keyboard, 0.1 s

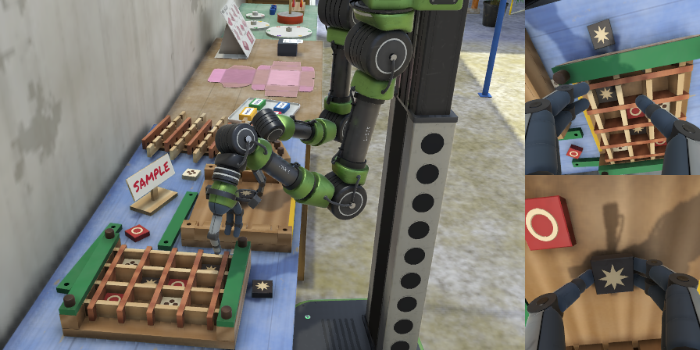R -44 866 1511, 2 100 0, 100 -2 -10, 43, tips 0 -29 144, 12 31 147, -12 31 147. L -82 760 1113, 0 100 0, -38 0 -92, 59, tips 0 39 145, 12 -38 146, -12 -38 146. Base. Camera 914, 0 47 88, 100 -1 0

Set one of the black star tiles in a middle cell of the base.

R> a1 f2 x15
